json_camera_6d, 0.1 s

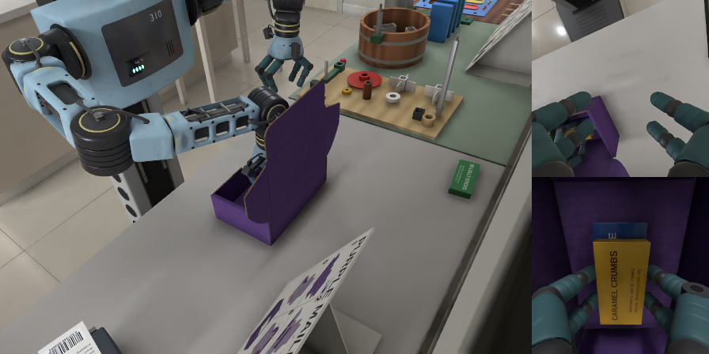R 20 27 930, 8 74 67, -81 -35 48, 48, tips 19 -31 130, 19 33 131, -19 33 131, -19 -31 131. L 45 -233 1023, -3 79 62, 84 -31 44, 60, tips 19 38 120, 19 -38 120, -19 -38 120, -19 38 120. Base. Camera 1486, -8 -73 -67
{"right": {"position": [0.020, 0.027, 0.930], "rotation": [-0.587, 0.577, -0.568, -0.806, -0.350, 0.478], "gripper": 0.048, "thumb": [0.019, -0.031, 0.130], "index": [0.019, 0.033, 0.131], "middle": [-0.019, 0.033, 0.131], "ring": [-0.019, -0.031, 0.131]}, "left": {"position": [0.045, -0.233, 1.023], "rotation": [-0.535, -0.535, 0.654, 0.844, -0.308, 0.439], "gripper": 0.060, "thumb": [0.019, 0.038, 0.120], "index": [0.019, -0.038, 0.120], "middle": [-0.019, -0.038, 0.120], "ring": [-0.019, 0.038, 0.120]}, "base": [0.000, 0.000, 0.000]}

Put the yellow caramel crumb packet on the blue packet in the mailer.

{"right": {"position": [0.021, 0.032, 0.934], "rotation": [-0.589, 0.577, -0.566, -0.804, -0.350, 0.481], "gripper": 0.033, "thumb": [0.019, -0.022, 0.129], "index": [0.019, 0.019, 0.128], "middle": [-0.019, 0.019, 0.128], "ring": [-0.019, -0.019, 0.128]}, "left": {"position": [0.045, -0.233, 1.023], "rotation": [-0.535, -0.535, 0.654, 0.844, -0.308, 0.439], "gripper": 0.060, "thumb": [0.019, 0.038, 0.120], "index": [0.019, -0.038, 0.120], "middle": [-0.019, -0.038, 0.120], "ring": [-0.019, 0.038, 0.120]}, "base": [0.000, 0.000, 0.000]}
